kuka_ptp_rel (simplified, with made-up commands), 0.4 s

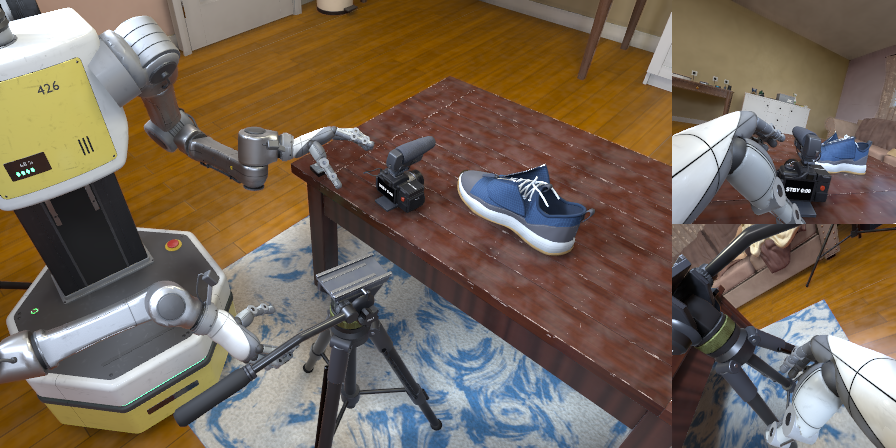R joints 36 13 -78 96 2 -48 137, 489 221 457, -10 86 -50, 93 -10 -36, 74, tips 11 6 134, 25 96 136, 7 96 136, -11 96 131. L joints -39 12 12 132 -53 -50 125, 295 562 604, 78 39 -49, 18 -89 -41, 104, tips 9 10 133, 25 -112 135, 6 -113 135, -12 -113 131. Torso joints 391. Camera 1073 -51 1331, -59 43 -68, 60 80 -2

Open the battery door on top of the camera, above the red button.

R: PTP_REL {A1 -0.10, A2 0.85, A3 0.06, A4 1.54, A5 0.07, A6 -0.70, A7 0.00}
R: GRIP(74.0)
L: PTP_REL {A1 13.96, A2 0.93, A3 -3.73, A4 -12.95, A5 -23.17, A6 -14.34, A7 -3.42}
